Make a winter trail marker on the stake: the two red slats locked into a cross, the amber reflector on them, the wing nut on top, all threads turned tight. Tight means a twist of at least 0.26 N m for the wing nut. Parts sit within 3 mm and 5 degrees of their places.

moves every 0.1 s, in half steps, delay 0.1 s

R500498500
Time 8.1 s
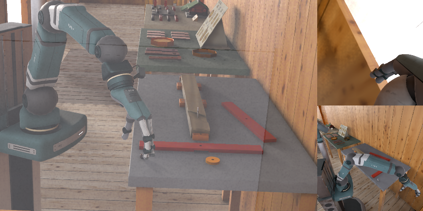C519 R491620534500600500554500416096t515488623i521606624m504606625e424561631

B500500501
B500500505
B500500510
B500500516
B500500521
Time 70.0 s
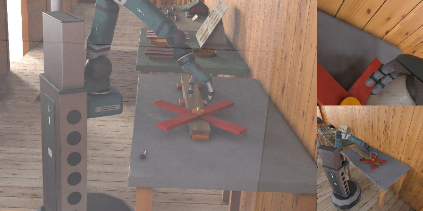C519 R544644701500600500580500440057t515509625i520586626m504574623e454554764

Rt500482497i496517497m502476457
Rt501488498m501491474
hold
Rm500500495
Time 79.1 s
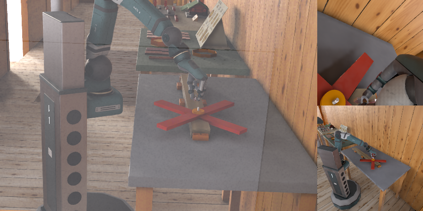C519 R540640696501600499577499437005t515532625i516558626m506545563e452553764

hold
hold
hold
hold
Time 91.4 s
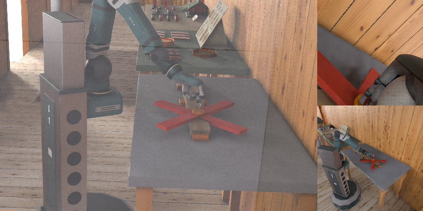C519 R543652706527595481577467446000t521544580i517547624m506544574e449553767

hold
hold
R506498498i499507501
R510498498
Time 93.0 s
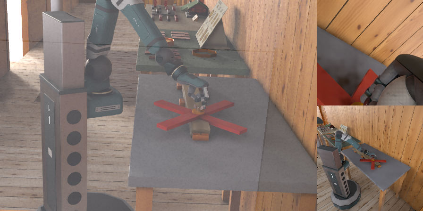C519 R547651701526595481577468444000t521544580i517550625m506544574e454554764

R494498490500502500500
R492498490500502500500
R492498490500504500500
R492498490
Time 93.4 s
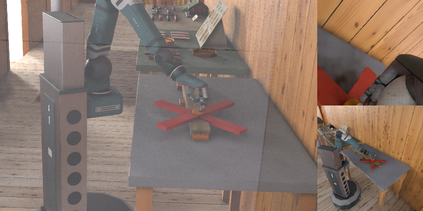C519 R545651699526595480576468443000t521544580i517550625m506544574e454554764

R490498492500502500500
R488498492500502500500
R488498494500502500500
R488498494500502500500
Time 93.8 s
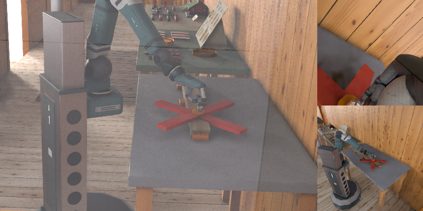C519 R543651698525595480574468442000t521544580i517551625m506544574e453553764

R486498496500502500500
R486498496500502500500
R500498500500500500500i499504500
R504498498i499502500
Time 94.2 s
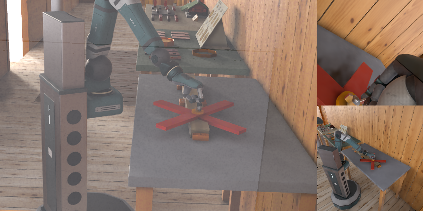C519 R542651697525595479574467441000t521544580i517553626m506544574e452553764

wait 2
Ri499503500
Ri499502500
hold
R502498498
R506498498
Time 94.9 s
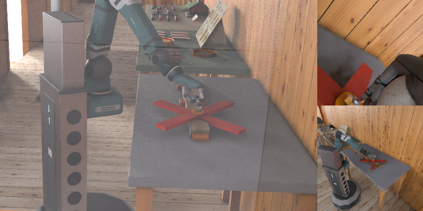C519 R542651697525595480574468441000t521544580i517551625m506544574e453553764

R504498498
R498500500i500501500
R494500500i500499500
R490498502i500501500
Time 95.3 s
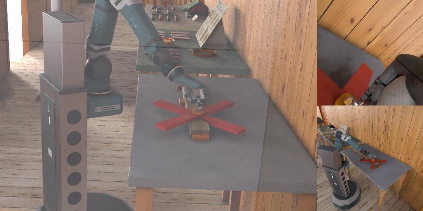C519 R543652696525595480574468441000t521544580i517549625m506544574e453553763

R488498504500502500500i500499500
R488498504
R488498502i501495498
R486500502i501493498
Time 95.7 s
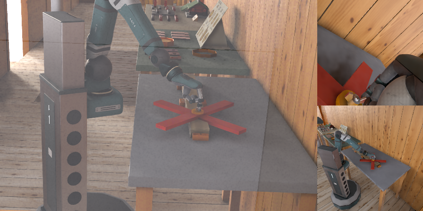C519 R541652697525594479573467441000t521544580i516554626m506544574e452553764

R486500504i501492497
R486498506i501489497
R488500504
Ri502487496
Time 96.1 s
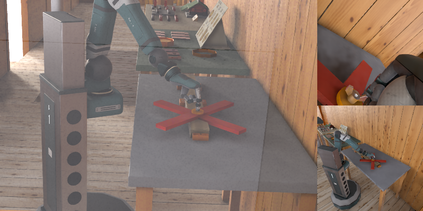C519 R539652698525594479573467440000t521544580i516556627m506544574e451553765

R492500502
Ri502486495
Ri502485495
Ri503485495
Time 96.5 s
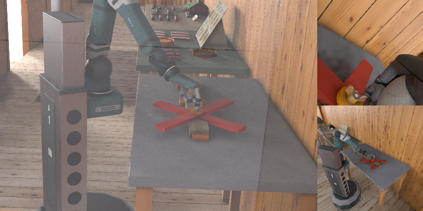C519 R539652697525594479573467440000t521544580i516555626m506544574e450553765

R490500502502502500500i503484495
R486500500i502486495
R482502502i501485495
R482502504500502500500
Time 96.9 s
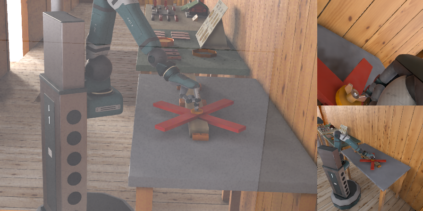C519 R538652697525594479572467439000t521544580i517553626m506544574e450553766

R480500506i503485494
R482502508i503484494
R480502510i503482493
R480502514
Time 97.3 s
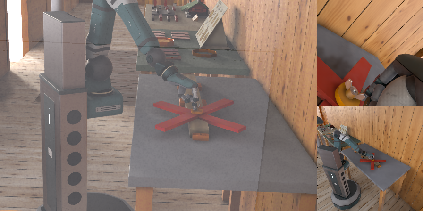C519 R537651697526594478572466439000t521544580i519553626m506544574e449553767

R480502516
R488498514i502490496
Ri500501501
Ri499503501
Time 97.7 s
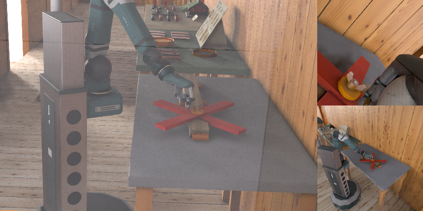C519 R533652700525594479572467439000t521543581i519540622m506544574e447552768

Ri499503501
R500498500
Ri500502501
R504498502500498502500
R508496506i500502501
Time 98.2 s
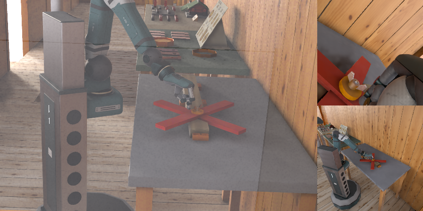C519 R533652700525594479572467439000t521543581i518544623m506544574e447552768

R510496506500498500500i499502501
R510496506500498500500i499502501
R510496508500498500500
R510496508500498500500
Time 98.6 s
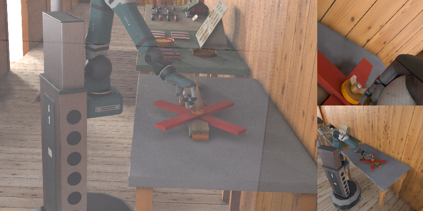C519 R535652701525595479573468440000t521544580i517547624m506544574e447552768

R510496508500498500500
R508498508500498500500
R504498510500498500500
R504498510500496500500
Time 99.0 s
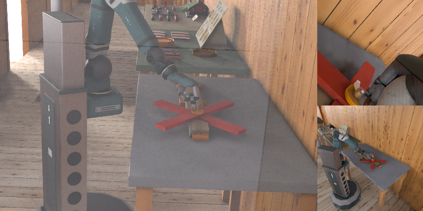C519 R537652702526595480574468442000t521544580i517546624m506544574e448552768

R508498510
R510498508500498500500
R508498508500498500500
R508498508500498500500
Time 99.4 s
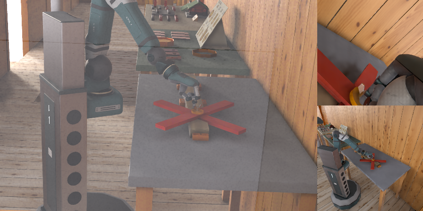C519 R539652704526595481576468443000t521544580i517546624m506544574e448553768

R510498506500498500500
R512498504500498500500
R512498504500498500500
R510496504500498500500
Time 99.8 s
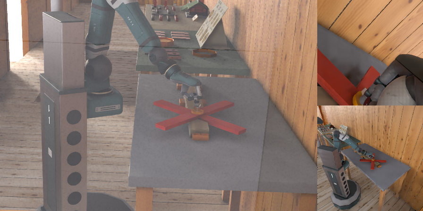C519 R541652706526595481577468445000t521544580i517546624m506544574e449553767

R510496502500498500500
R512498500
R512498498500498500500
R512498498
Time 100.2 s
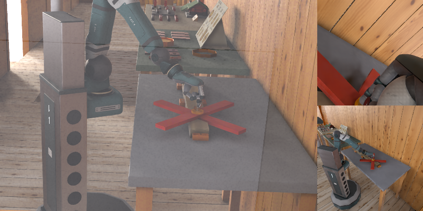C519 R543651706527595481577468445000t521544580i517546624m506544574e450553767

R510498496
R510498494
R512498490i499503501
R512498488
